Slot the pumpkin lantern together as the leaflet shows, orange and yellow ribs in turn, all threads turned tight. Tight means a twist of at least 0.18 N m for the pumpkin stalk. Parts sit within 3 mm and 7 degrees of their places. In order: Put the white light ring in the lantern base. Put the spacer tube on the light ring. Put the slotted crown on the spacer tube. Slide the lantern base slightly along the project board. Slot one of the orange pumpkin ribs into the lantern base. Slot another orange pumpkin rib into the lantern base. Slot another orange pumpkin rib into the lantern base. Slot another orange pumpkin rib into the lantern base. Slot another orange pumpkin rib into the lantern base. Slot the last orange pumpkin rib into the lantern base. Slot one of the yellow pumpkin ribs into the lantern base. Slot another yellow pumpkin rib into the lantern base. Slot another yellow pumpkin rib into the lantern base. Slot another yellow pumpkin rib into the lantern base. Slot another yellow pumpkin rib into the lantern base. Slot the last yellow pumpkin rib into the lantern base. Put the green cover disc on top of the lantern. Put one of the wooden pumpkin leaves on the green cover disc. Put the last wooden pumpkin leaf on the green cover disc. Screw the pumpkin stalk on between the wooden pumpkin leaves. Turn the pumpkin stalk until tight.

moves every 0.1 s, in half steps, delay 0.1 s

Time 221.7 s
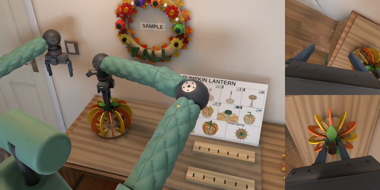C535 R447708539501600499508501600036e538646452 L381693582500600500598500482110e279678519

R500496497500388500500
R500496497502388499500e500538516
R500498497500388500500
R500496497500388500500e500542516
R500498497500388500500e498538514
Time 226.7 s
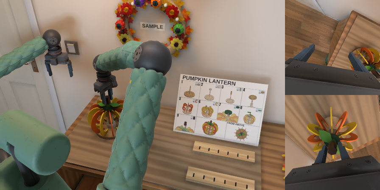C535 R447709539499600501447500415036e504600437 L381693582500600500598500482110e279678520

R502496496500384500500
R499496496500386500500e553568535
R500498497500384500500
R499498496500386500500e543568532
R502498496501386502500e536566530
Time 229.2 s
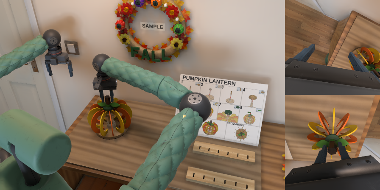C535 R447709539500600501400500495036e542661455 L381693582500600500598500482110e279678519

R500496497500456500500
hold
hold
hold
R500498497500528500500e491496505
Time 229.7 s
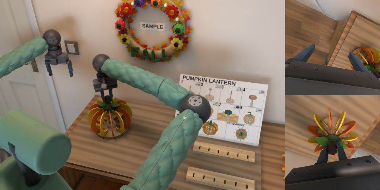C535 R447709539500600501405501468027e542664456 L381693582500600500598500482110e279679519

R500500497500572500500
R502502496500602500500e490484503
R502502496500608500500
R500504497500610500500e487482503
R500504497500612500500
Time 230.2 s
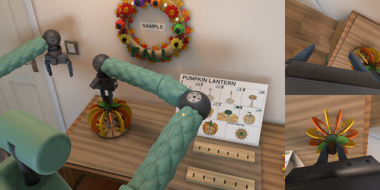C535 R447709539501600501409500542027e542659455 L381693582500600500598500482110e279678519

R500504497500614500500e484478502
R499504496500610500500
R499502496502608499500e484476502
R500502497500610500500
R500502497500614500500e481474502
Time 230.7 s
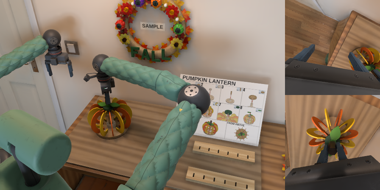C535 R447709539501600500490500599026e540650453 L381693582500600500598500482110e279678519

R500502497500614500500e477468500
R500502497500614500500
R500502497500614500500e477472500
R500502497500616500500e474466500
R500502497500614500500e472464500
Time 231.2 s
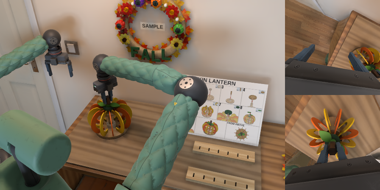C535 R447709539500600499583500556026e536640450 L381693582500600500598500482110e279679519

R500500497500616500500
R500500497500616500500e468462498
R500500497500616500500
R500500497500614500500e460458498
R500500497500614500500
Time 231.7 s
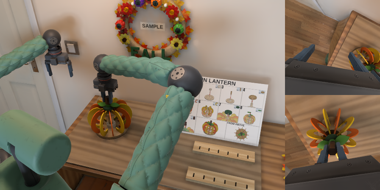C535 R447710539498600499588501453026e530627446 L381693582500600500598500482110e279678519

R500500497499614498500e450456498
R500500497499614498500
R500500497500614497500e441456496
R500500497500614497500e432454495
R500500497500614500500e428456496
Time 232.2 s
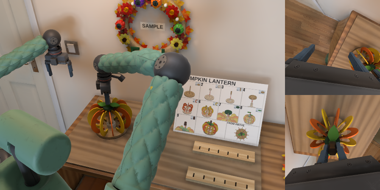C535 R447710539499600500500500400026e519612442 L381693582500600500598500482110e279678519

R500500497500610500500
R500500497500588500500
R500500497500560497500e452486507
R500500497502530499500
hold
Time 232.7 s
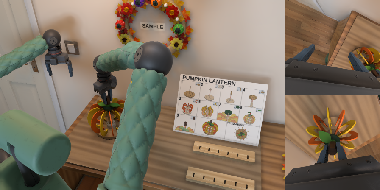C535 R447710539499600501429500429026e504601437 L381693582500600500598500482110e279678520

R500500497500500500500
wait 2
R500500497500498500510
hold
R500498497
hold
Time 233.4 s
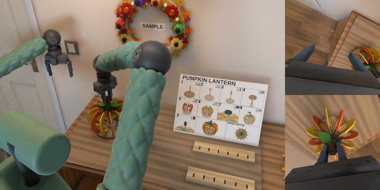C535 R447710539499600501428500431035e504600437 L381693582500600500598500482110e279678520

R500496497500488500500
R499496496500446500500e529534523
R501496494500406500500
R502496496500388500500e563566534
R503498498500386500500e556568532
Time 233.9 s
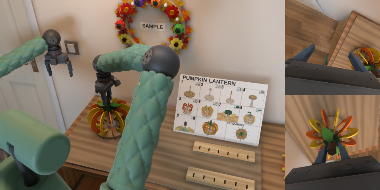C535 R447710539499600501469500405036e511605439 L381693582500600500598500482110e279678520

R500496497500384500500e552570533
R499498496500382500500e546572532
R499496496500386500500
R499498496500384500500e535570531
R502498496500386500500e528562529
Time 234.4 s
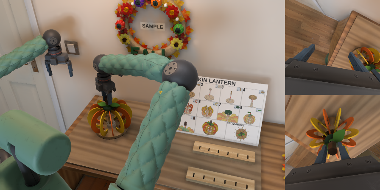C535 R447710539499600499570500428036e526621444 L381693582500600500598500482110e279679519

R502498496500384500500e524562530
R500498497500382500500
R500498497500384500500e517564528
R500498497500384500500e511556524
R500496497500384500500
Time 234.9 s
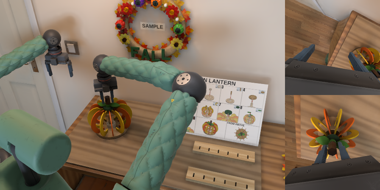C535 R447710539500600499596500529036e534635449 L381693582500600500598500482110e279678519

R500496497500386500500e509556524
R500498497500386500500e503546520
R500498497500386500500
R500498497500390500500e503548520
R500498497500388500500
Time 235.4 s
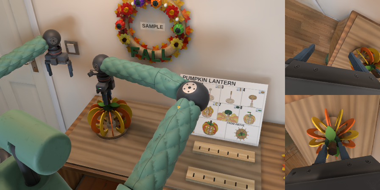C535 R447710539501600499521501598036e539646452 L381693582500600500598500482110e279678519

R500496497500388500500e498538517
R500498497502388499500
R499496498502392499500e500540516
R500498497500390500500e500542516
R500496497500388500500
